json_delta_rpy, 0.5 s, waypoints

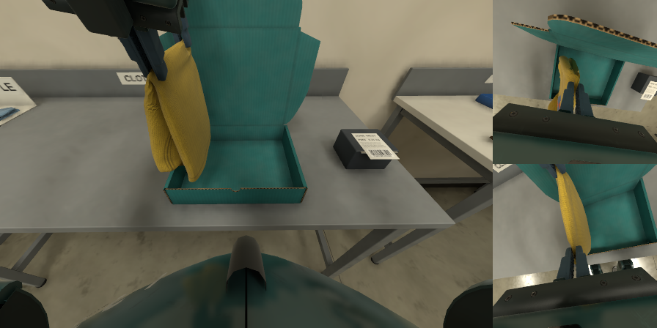R 366 125 309, 48 15 -86, 1 -99 -16, 6. L 530 127 314, 10 -10 -99, 1 -100 10, 6. Base. Head 0 45. Camera 110 0 380, 71 0 -71, 0 -100 0

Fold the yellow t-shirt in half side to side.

{"right": {"position": {"x": -0.2, "y": 0.2, "z": 0.1}, "rotation": {"roll": 0.0, "pitch": 0.1, "yaw": -0.1}, "grip": 0.05}, "left": {"position": {"x": 0.5, "y": 0.3, "z": -0.1}, "rotation": {"roll": 0.0, "pitch": -0.1, "yaw": -0.1}}, "base": {"forward": 0.2, "left": -2.8, "turn_left": 0.0}}
